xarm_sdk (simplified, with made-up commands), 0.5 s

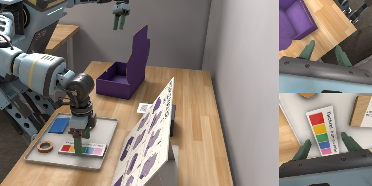R 505 -595 34, 0 0 -100, -7 100 0, 89. L 428 211 216, -6 -42 -90, -63 72 -30, 60. Base. Camera 815 -1403 656, -14 88 -45, 98 18 4
right.set_servo_cartesian([505.3, -595.1, 34.0, -179.9, -0.2, -175.9])
right.set_gripper_position(686)
left.set_servo_cartesian([428.5, 211.2, 216.3, -161.7, -17.8, -144.7])
left.set_gripper_position(466)
base.move(0.0, 0.0, 0.0)

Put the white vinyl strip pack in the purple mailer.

right.set_servo_cartesian([505.6, -594.8, 15.7, -179.8, 0.0, -175.9])
left.set_servo_cartesian([428.4, 211.2, 216.4, -161.7, -17.8, -144.7])
base.move(-0.1, 0.1, 0.0)
